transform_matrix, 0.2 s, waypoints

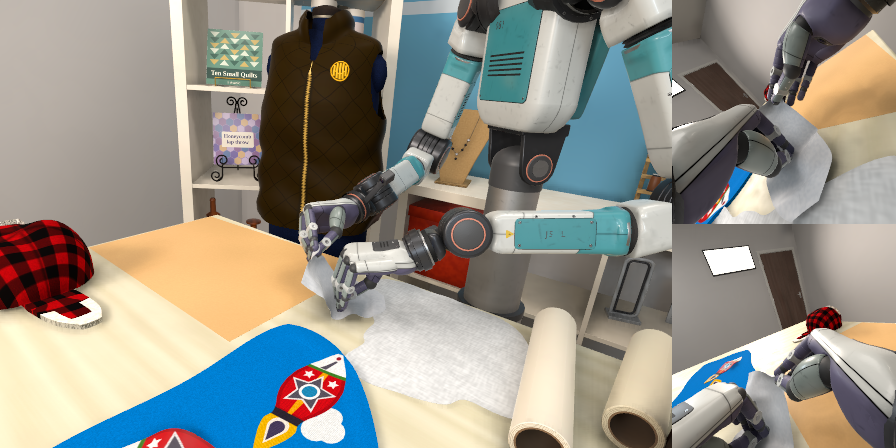R 410 119 862, 18 86 -48, 97 -7 24, 0, tips 14 47 121, 21 53 121, 3 49 124, -13 48 120, -28 50 106. L 371 164 795, 40 -8 -91, -90 14 -40, 0, tips 14 -48 121, 21 -51 120, 4 -47 123, -13 -48 120, -28 -50 106. Camera 481 741 1122, -15 -93 -32, -99 14 6
right matrix: -0.173 0.968 0.182 0.410 0.511 -0.070 0.857 0.119 0.842 0.241 -0.482 0.862; gripper: 0.000; thumb: 0.014 0.047 0.121; index: 0.021 0.053 0.121; middle: 0.003 0.049 0.124; ring: -0.013 0.048 0.120; little: -0.028 0.050 0.106
left matrix: -0.165 -0.903 0.397 0.371 -0.986 0.144 -0.083 0.164 0.018 -0.405 -0.914 0.795; gripper: 0.000; thumb: 0.014 -0.048 0.121; index: 0.021 -0.051 0.120; middle: 0.004 -0.047 0.123; ring: -0.013 -0.048 0.120; little: -0.028 -0.050 0.106

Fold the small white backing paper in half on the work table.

right thumb: 0.023 0.086 0.091; index: 0.019 0.029 0.109; middle: 0.006 0.034 0.115; little: -0.028 0.051 0.106
left matrix: -0.165 -0.903 0.396 0.371 -0.986 0.143 -0.083 0.164 0.018 -0.405 -0.914 0.795; thumb: 0.022 -0.085 0.093; index: 0.019 -0.028 0.107; middle: 0.006 -0.034 0.115; little: -0.028 -0.051 0.107
